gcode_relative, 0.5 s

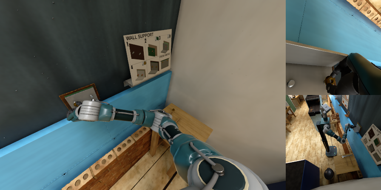R 627 62 1156, 99 16 0, -8 49 -87, 6, tips 15 32 124, 15 61 125, 6 45 63, -10 43 56, -22 41 51. Base. Head -32 40. Camera 127 -47 1541, 65 -40 -65, -53 -85 0

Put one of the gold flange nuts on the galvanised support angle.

G91 G1 X5.7 Y3.7 Z-0.9 A0.0 B0.0 C0.2 S0.0
